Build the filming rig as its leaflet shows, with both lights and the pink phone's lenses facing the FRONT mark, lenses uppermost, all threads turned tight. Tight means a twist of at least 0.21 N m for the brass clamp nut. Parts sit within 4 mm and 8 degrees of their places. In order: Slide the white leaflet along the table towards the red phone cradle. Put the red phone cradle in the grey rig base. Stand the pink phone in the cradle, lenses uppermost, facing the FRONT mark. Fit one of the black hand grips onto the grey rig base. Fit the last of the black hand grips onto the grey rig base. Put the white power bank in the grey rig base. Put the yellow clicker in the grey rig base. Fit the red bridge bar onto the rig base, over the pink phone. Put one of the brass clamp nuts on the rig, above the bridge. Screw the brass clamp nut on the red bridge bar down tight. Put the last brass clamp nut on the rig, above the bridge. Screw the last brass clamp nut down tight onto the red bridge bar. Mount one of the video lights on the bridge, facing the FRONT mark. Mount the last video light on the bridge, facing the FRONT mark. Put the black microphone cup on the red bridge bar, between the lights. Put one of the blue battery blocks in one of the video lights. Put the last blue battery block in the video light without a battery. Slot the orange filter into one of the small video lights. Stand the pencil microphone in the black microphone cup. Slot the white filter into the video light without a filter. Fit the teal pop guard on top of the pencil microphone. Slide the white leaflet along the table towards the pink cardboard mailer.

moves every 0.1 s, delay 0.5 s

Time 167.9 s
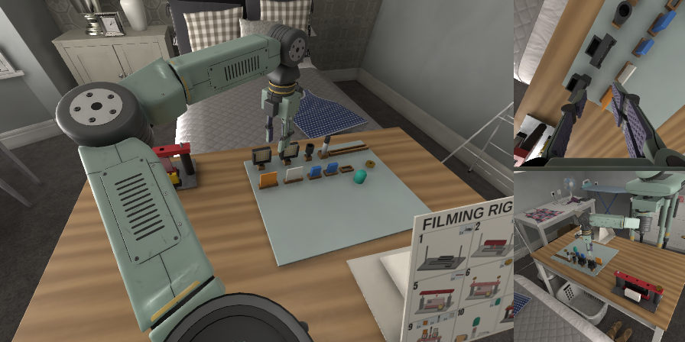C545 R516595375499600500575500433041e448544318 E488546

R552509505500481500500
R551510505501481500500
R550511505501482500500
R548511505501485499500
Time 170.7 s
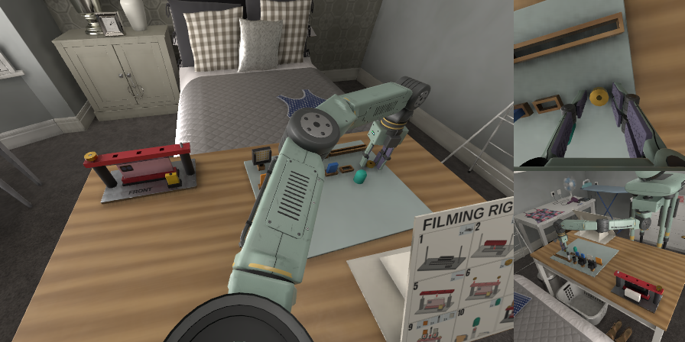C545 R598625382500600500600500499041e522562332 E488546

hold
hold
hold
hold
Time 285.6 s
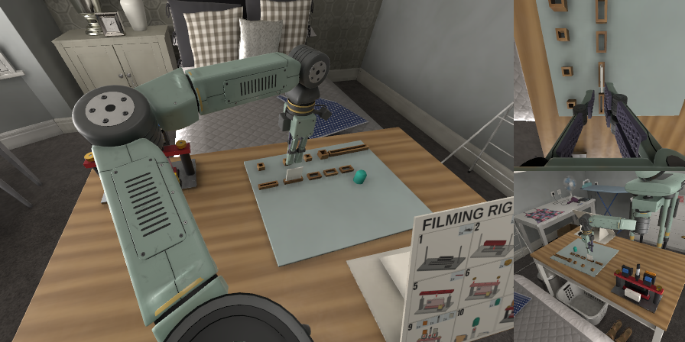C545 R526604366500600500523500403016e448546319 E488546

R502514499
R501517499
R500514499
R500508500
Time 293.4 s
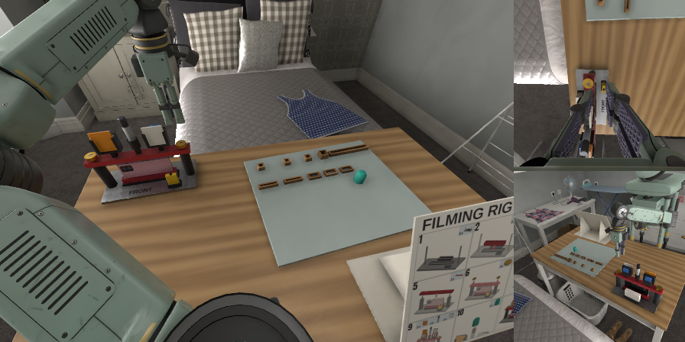C545 R451570369500600501521501402026e423540289 E488546

R553514499
R553514499
R553514499
R554516499
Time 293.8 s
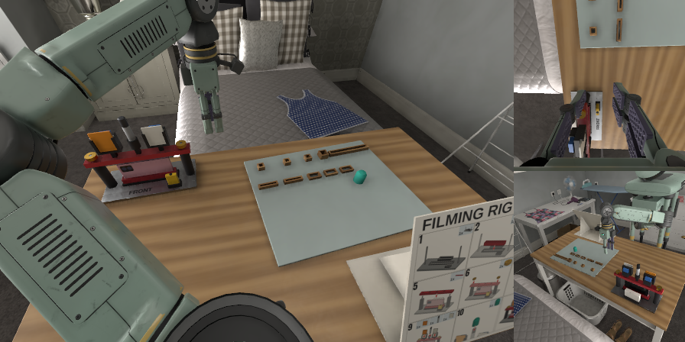C545 R474574368500600501521501402044e427539295 E488546

R553516499e526512529
R553515499e528515530
R554516499
R552516499
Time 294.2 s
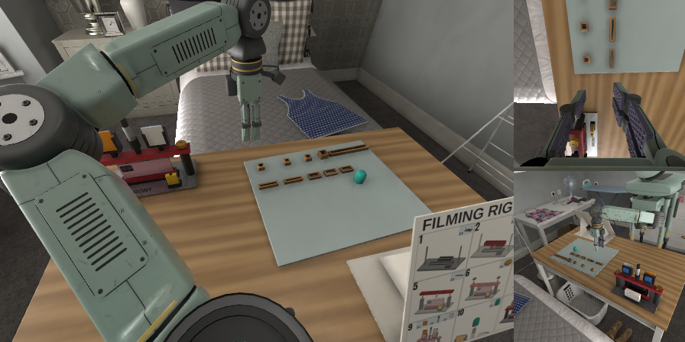C545 R496580368500600500522501402044e435538304 E488546

R552516499
R552516500
R553517500
R553518499500501500500
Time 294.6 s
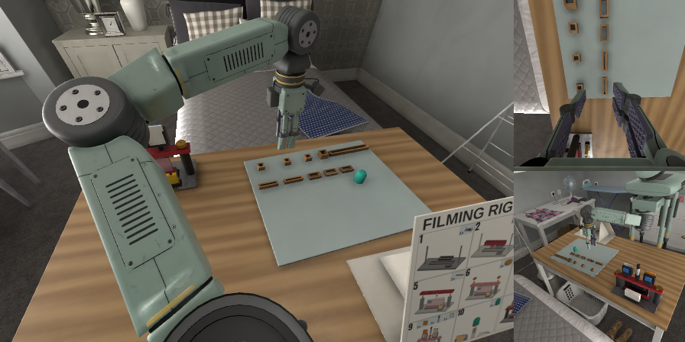C545 R520587367500600500521500402044e447542316 E488546

R552518499
R548517499
R545517499
R541518500
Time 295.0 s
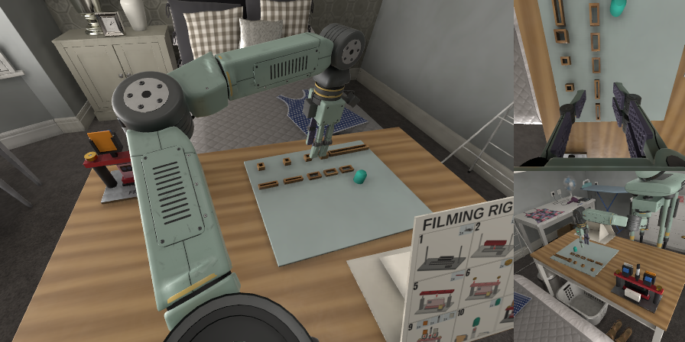C545 R542594366500600500522500402044e462544325 E488546

R539521500
R535522500
R521515500
hold
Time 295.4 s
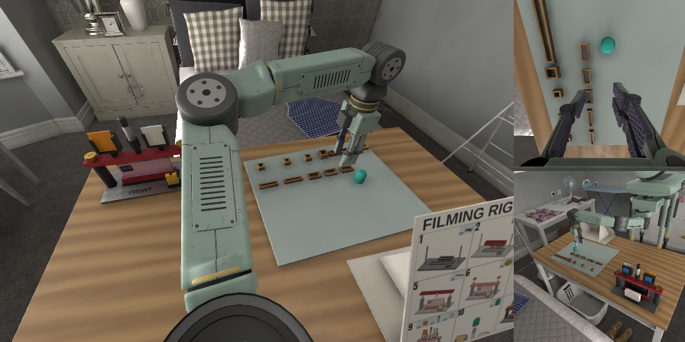C545 R564601365499600500521500402044e481547332 E488546

hold
hold
R499507501500500499500
R499514502500499499500
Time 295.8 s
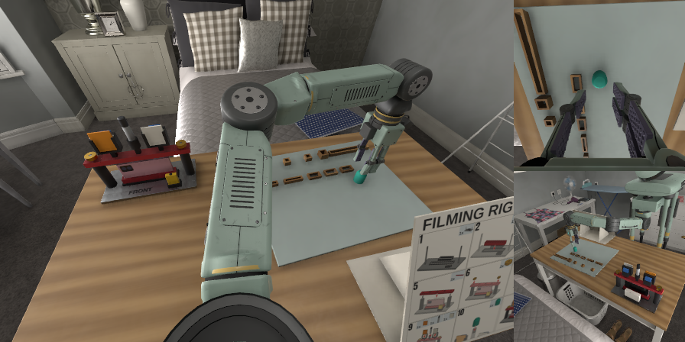C545 R581610365499600500521500402044e496552334 E488546

R499519502
R500519501
R500517500
R500514499
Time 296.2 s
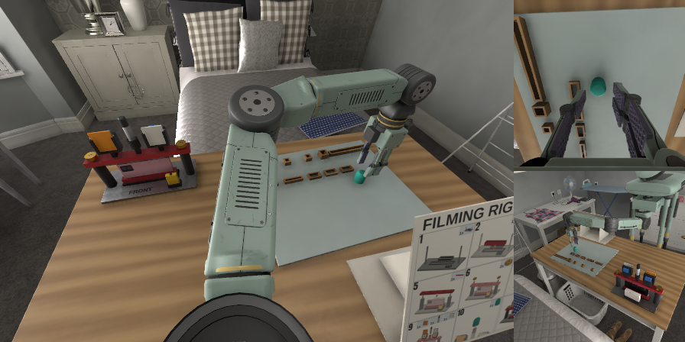C545 R582611365499600500521500402044e498553334 E488546

R500508500
hold
hold
R500500500500500500477
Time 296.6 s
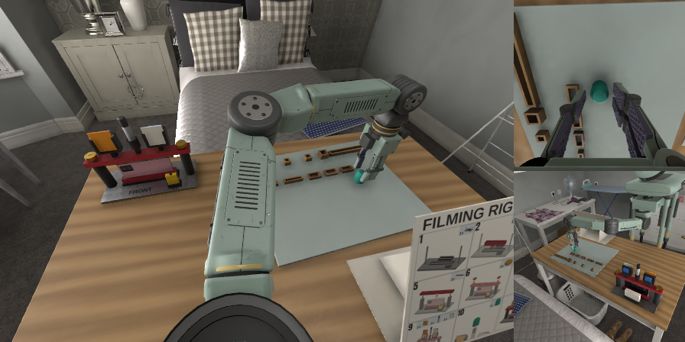C545 R582618366500600500522500402044e497556335 E488546

hold
hold
hold
hold
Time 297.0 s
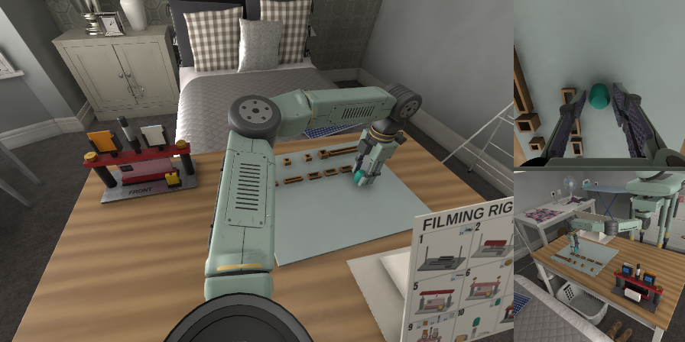C545 R582622366500600500522500402044e497558336 E488546

hold
hold
hold
hold
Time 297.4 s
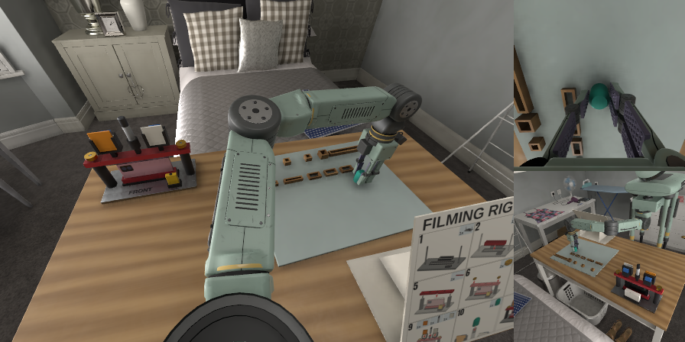C545 R582622366500600500522500402031e497558336 E488546

hold
R493488500
R484477500
R470470500
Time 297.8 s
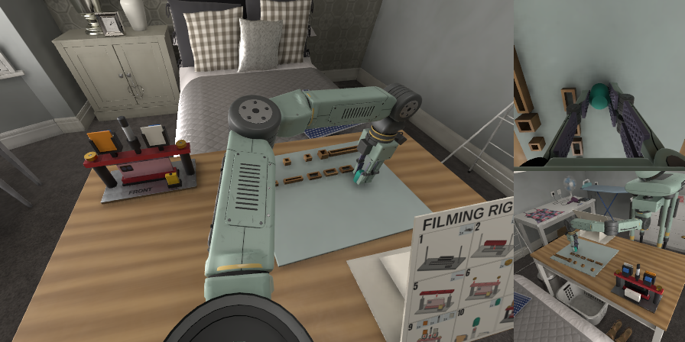C545 R582622366500600500522500402030e497558336 E488546

R457471500
R450473501
R447475501
R447477500
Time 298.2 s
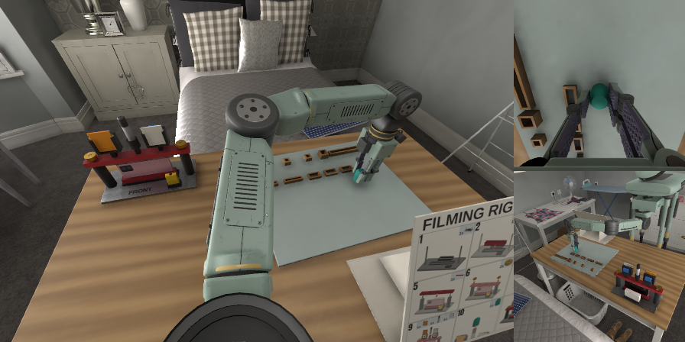C545 R580619366500600500522500402030e496557335 E488546

R446477500
R447478500
R446479501
R446479501500501500500
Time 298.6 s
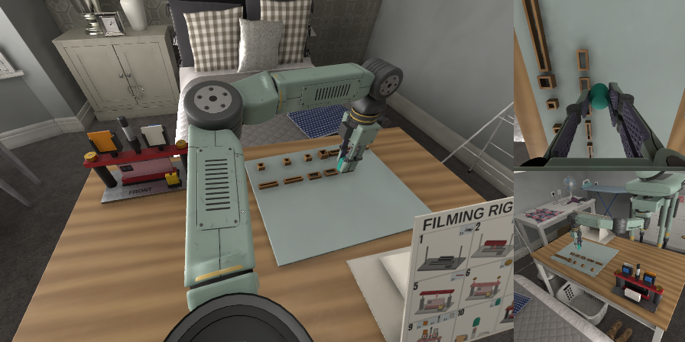C545 R562607366501600501522501402030e480550333 E488546

R446479501
R446479501
R446480500
R447481501
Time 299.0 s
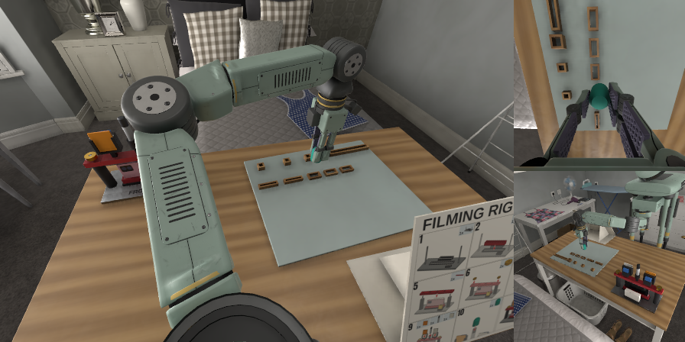C545 R543599366501600501522500402030e462545326 E488546

R445480501
R445480501
R446480500
R445481501
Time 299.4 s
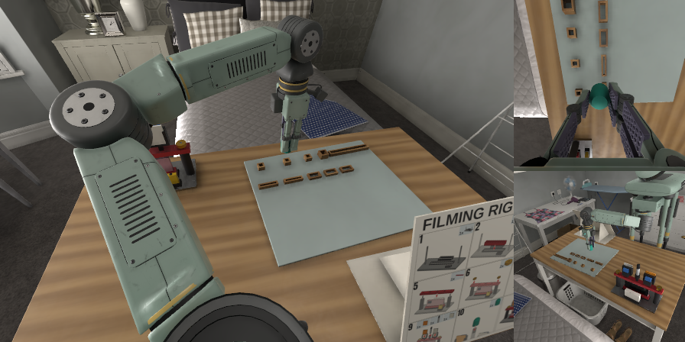C545 R517589367501600501521501402030e445543316 E488546

R446481501
R445481501
R445481500
R445482500
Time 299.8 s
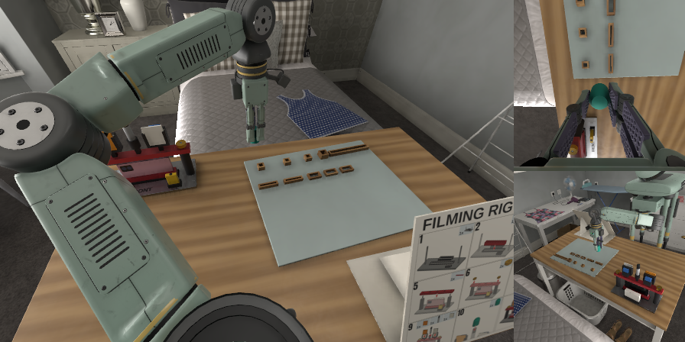C545 R494580368501600501521501402030e434542305 E488546

R445483501
R444483501
R445484501
R447486501
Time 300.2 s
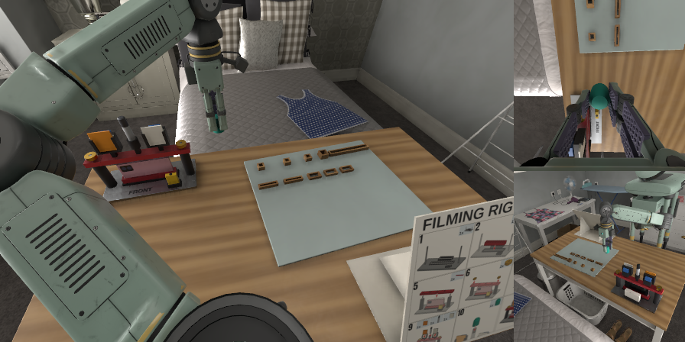C545 R471572368502600501521500402030e427541296 E488546

R448487501
R451490501
R454493501
R456502501
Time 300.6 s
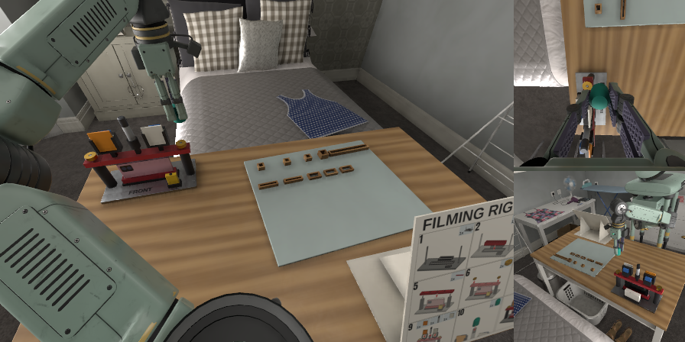C545 R448565369502600501521500402030e423541290 E488546

R461509501
R476509501
hold
R501500501500501501500
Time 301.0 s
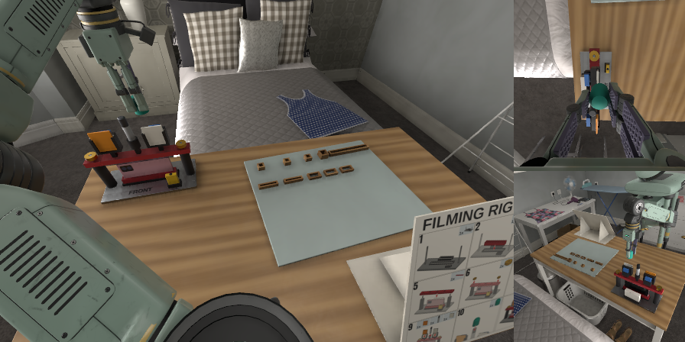C545 R426560369502600501521500402030e423539289 E488546

hold
hold
hold
hold
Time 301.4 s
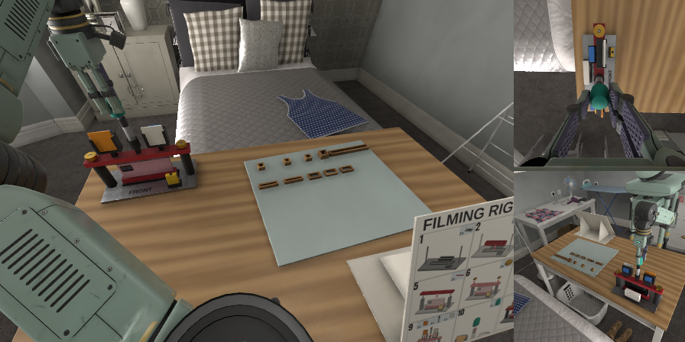C545 R413562370501600501521500402030e423540289 E488546

R501504500
R501508501
R500509501
R500507501
R500504500
hold
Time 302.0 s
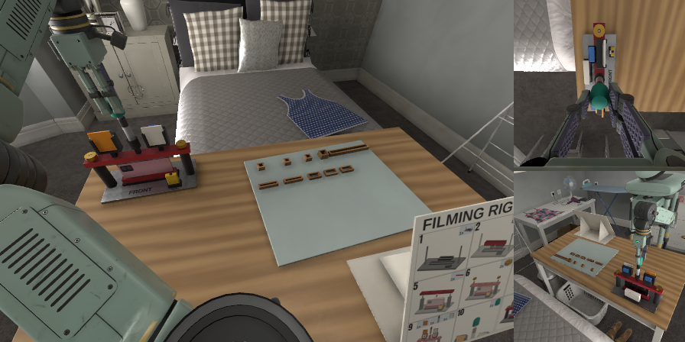C545 R413562370501600500520500402030e423540289 E488546

hold
hold
R500507500
R500514500
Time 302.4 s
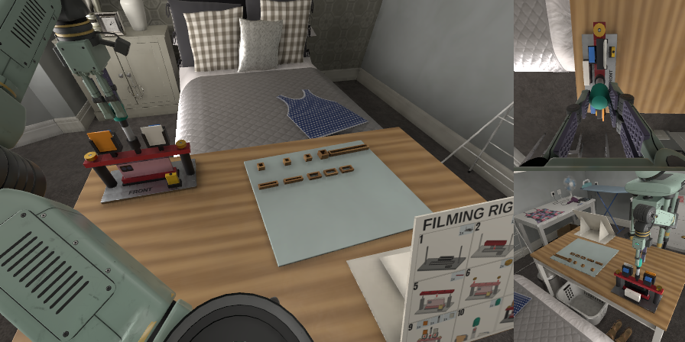C545 R413565370501600500520500402030e421542289 E488546

R500515500
R500510500500500500510
R500505500
hold
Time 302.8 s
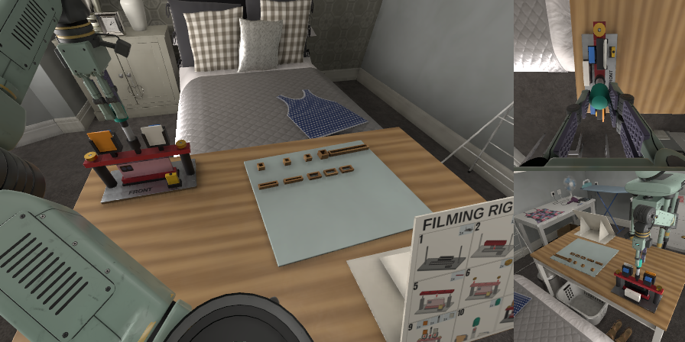C545 R413565370501600501520500402030e421542288 E488546

hold
hold
hold
R500488500
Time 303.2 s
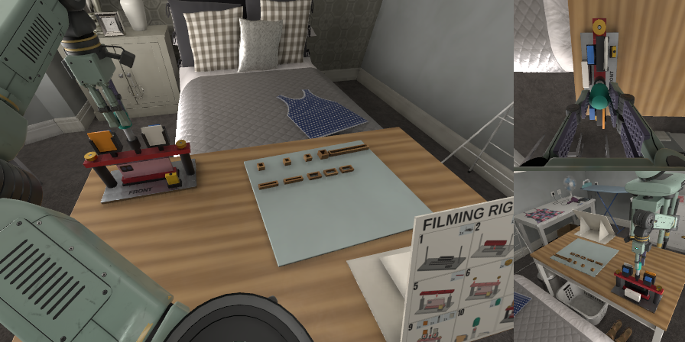C545 R413571370501600500520500402033e419545287 E488546

R501475500
R503468500
R506469500500500500496
R517476499e511482501
R531484498499499499500e508484496
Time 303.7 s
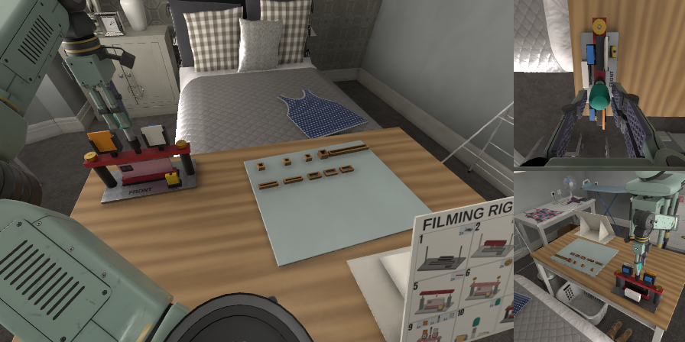C545 R413571370501600500520500402040e419545287 E488546

R544491496498499497500e504489496
R553495496498499494500e503493498
R555498496498499493500
R558499496497499493500
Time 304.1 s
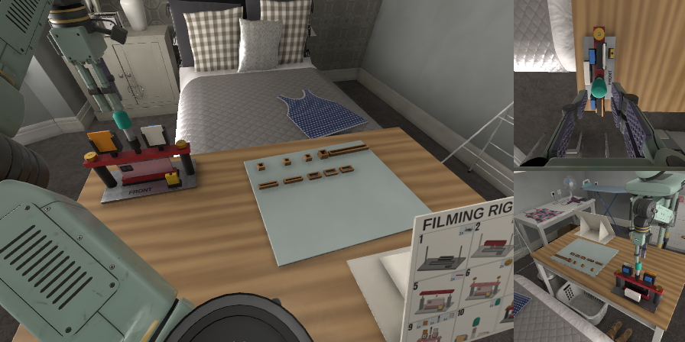C545 R415558370501600501520500402036e424539290 E488546

R558499496497499493500
R559499496497499493500
R558499495497499493500
R557499496497498493500
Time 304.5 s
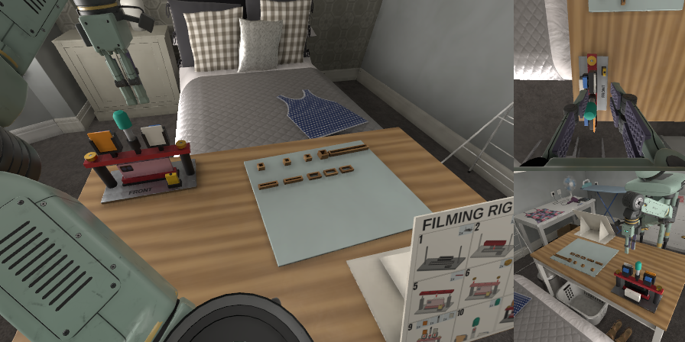C545 R434555368506600498521497402036e426534288 E488546

R558499496497498493500
R559499496497499493500
R559499496497499493500e512497513
R558499496497499493500
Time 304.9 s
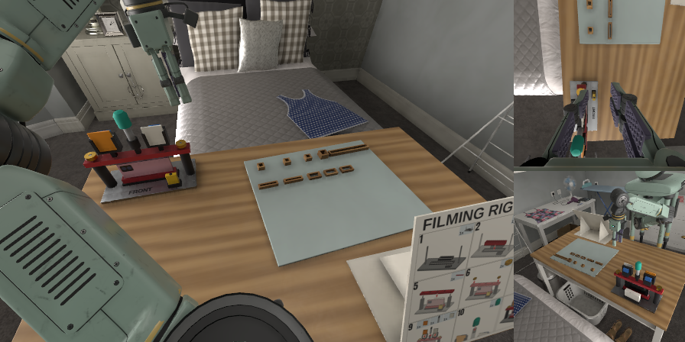C545 R458554366515599494522491403036e428533291 E488546

R558499496497499493500
R558499496497499493500e513511524
R558500496497498493500e514513525
R558500496498498493500
